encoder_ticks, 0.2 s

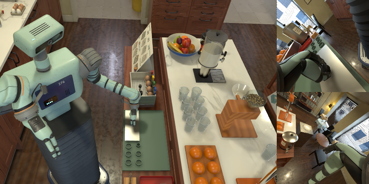R joints 130 70 -82 93 -113 110 -163, 431 -182 736, 0 0 -100, 100 0 0, 81, tips 13 -10 103, 18 89 104, 3 90 105. L joints -28 14 24 98 84 -80 -54, 185 399 43, 0 0 -100, -80 59 0, 21, tips 13 -23 104, 18 -57 105, 3 -56 105. Torso joints 440. Base. Camera 880 -260 1420, -47 47 -74, 66 75 5
3531,2846,1111,3111,759,3294,192,81,13,-10,103,18,89,104,3,90,105,1727,2208,2326,3168,3004,1140,1429,21,13,-23,104,18,-57,105,3,-56,105,440,0,0,2048

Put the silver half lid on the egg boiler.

3531,2847,1111,3112,759,3295,192,81,13,-10,103,18,89,104,3,90,105,1712,2222,2323,3212,3015,1124,1471,6,14,-38,100,17,-48,103,3,-51,103,440,0,0,2048
